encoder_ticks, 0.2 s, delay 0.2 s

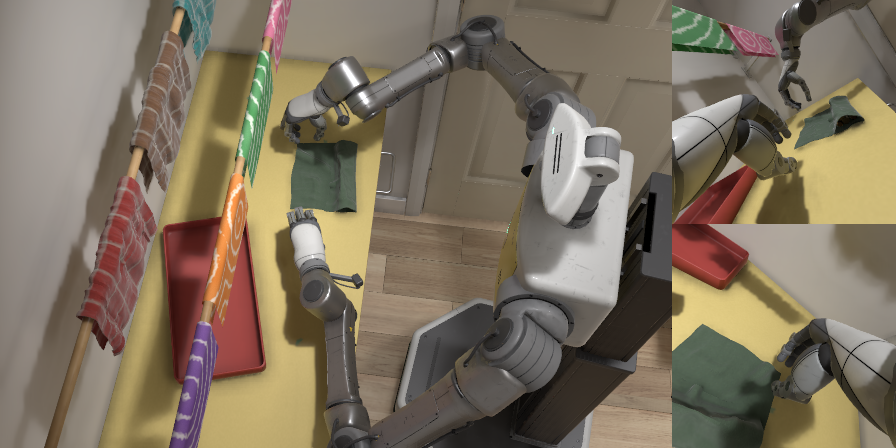R joints 33 60 -42 116 44 -69 44, 625 -298 834, -8 -1 -100, 98 20 -8, 32, tips 15 28 134, 25 76 135, 7 76 135, -11 76 131. L joints 35 37 -69 106 -14 -14 62, 558 -66 812, 31 -54 -78, -41 66 -63, 32, tips 15 -27 134, 25 -75 135, 6 -75 135, -11 -75 131. Torso joints 675. Base. Camera 265 745 2441, 13 -46 -88, -96 -27 0
2425,2727,1574,3369,2550,1259,2552,32,15,28,134,25,76,135,7,76,135,-11,76,131,2445,2469,1265,3251,1886,1891,2758,32,15,-27,134,25,-75,135,6,-75,135,-11,-75,131,675,0,0,2048

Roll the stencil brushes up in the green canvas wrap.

2417,2728,1575,3355,2559,1295,2519,32,15,26,134,25,76,135,7,76,135,-11,77,131,2523,2435,1211,3314,1943,1617,2805,32,14,-27,134,25,-75,135,6,-75,135,-11,-75,131,676,0,0,2048
